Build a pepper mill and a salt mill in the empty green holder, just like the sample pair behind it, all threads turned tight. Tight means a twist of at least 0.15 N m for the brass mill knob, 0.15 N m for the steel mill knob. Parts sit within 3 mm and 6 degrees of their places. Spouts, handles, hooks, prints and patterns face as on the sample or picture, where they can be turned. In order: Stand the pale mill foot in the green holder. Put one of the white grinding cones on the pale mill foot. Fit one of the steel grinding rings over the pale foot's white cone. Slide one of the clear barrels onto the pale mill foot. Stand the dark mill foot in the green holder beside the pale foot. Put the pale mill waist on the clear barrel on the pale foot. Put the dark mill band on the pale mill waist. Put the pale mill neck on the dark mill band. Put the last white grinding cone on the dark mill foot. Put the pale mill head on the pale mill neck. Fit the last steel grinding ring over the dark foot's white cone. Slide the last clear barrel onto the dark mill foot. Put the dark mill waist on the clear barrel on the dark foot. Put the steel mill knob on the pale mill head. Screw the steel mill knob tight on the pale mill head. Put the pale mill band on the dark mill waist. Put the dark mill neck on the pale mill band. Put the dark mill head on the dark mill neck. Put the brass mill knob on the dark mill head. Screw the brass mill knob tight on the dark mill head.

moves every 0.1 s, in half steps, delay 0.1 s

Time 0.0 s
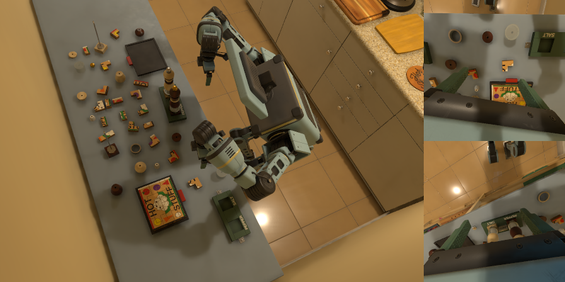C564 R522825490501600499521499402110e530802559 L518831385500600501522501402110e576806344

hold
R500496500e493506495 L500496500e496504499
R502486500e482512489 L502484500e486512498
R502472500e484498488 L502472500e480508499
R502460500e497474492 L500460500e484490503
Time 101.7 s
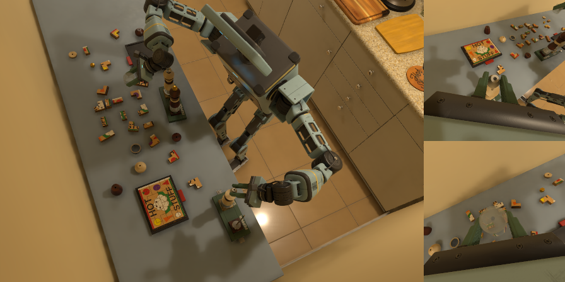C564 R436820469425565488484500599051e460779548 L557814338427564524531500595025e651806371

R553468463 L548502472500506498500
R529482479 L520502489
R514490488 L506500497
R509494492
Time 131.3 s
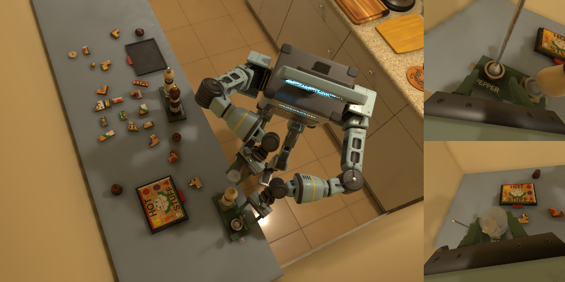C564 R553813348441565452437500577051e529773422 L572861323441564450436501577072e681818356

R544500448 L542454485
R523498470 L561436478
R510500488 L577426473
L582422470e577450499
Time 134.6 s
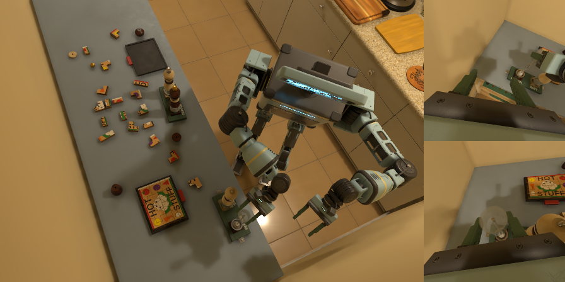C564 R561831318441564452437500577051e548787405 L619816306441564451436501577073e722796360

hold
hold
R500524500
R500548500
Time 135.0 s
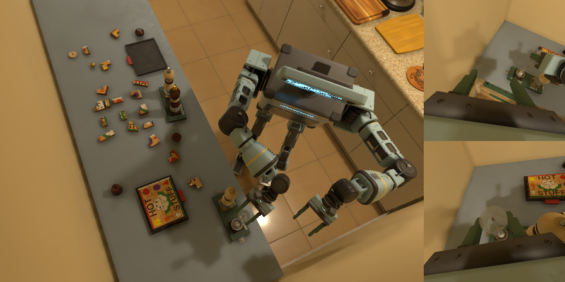C564 R561833318441564452437500578051e548788405 L619815306441564451436501577073e722796360

R500568498
R500578498
R500584500
R500580500
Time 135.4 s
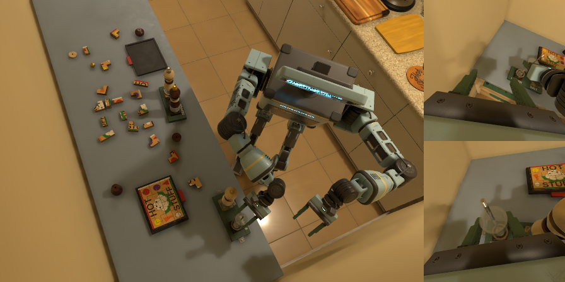C564 R561850317441564452437500578051e548797403 L619816306441564451436501577073e722796360

R500568500
R500556500500498500500
R500538500
R500528500500500500514
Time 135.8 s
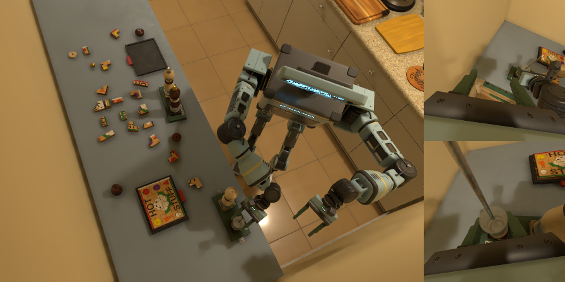C564 R561863318441564451436500577051e549804402 L619816306441564451436501577073e722796360

Re506500499
R500504500
hold
hold
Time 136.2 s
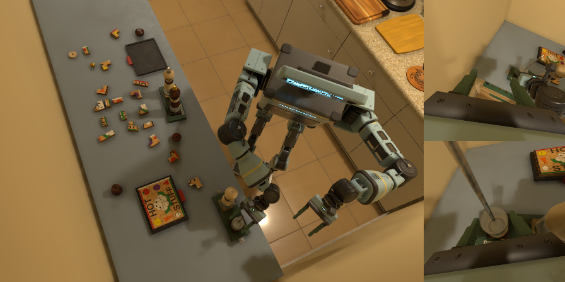C564 R561864318441564451437500577065e550804402 L619816306441564451436501577073e722796360

hold
R519486515
R538470532500500500478
R550450555
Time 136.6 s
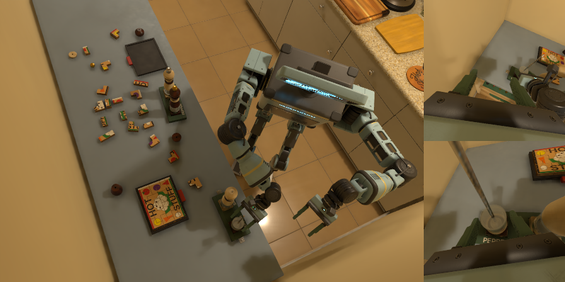C564 R565861321441564451437500577065e550802402 L619816306441564451436500577073e722796360

R551432573
R542420580
R531412580
R522406561e489436520 Le500498500
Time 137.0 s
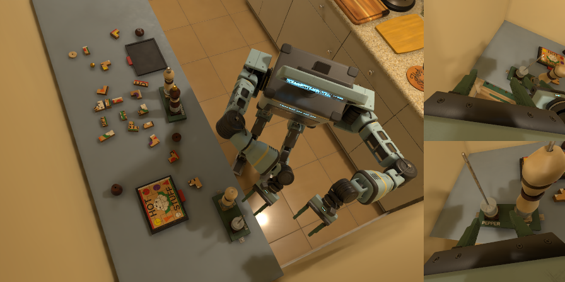C564 R575844337441564451436500577059e545790406 L619816306441564451436500577073e722796360

R514402536e497440519
R507396515e501442520
R498400500e505446519
R495420495e507450519
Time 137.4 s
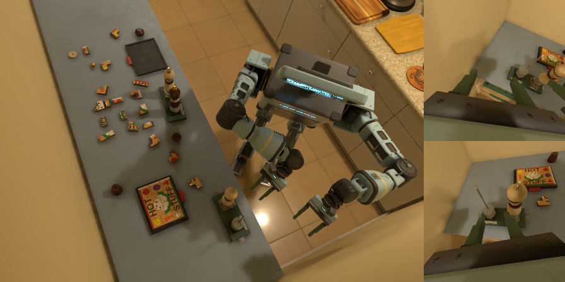C564 R576822342441564451436500577043e545777410 L619816306441564451436500577073e722796360

R497446496e513454516
R500478498e510474509
hold
hold
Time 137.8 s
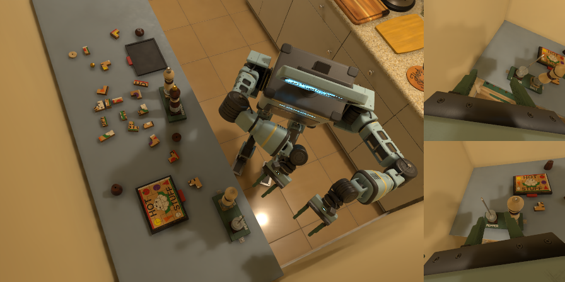C564 R576815341441564451436500577043e547771412 L619815306441564451436501577073e722796360

hold
hold
B501498495
B502496487
B503493478
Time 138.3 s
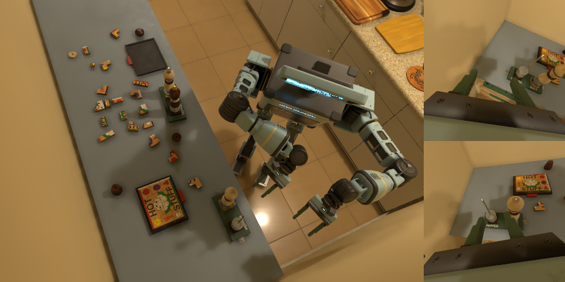C564 R575815342440564452437500578043e545771414 L617816306440564451437500578073e719796359

B504490469
B506488460
B507485451
B508483444
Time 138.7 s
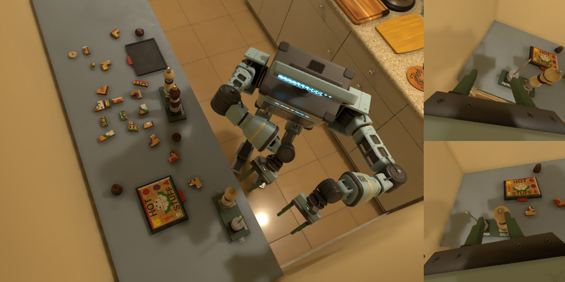C564 R556815349436564458446500584043e533771425 L595815309436564458445500584073e699796350

L498500500 B508481438
B509479433
B509477428
B510476424
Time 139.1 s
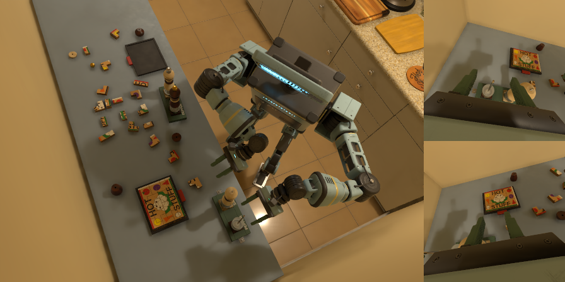C564 R524815367429564471463500593043e515771448 L554816321429564471463500593073e663796341

B510476422
B510475421
B510475420
B510475421
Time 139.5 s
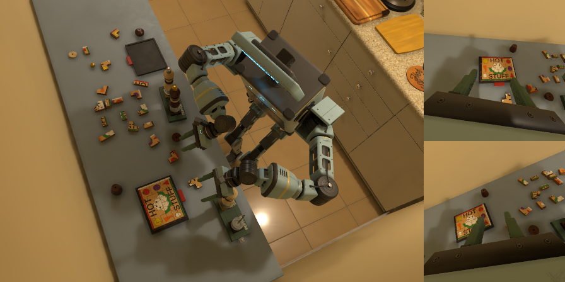C564 R490815398424564489486500599043e501771479 L508816346424564489486500599073e618796339

B510475421
B510476424
B509478428
B509479433
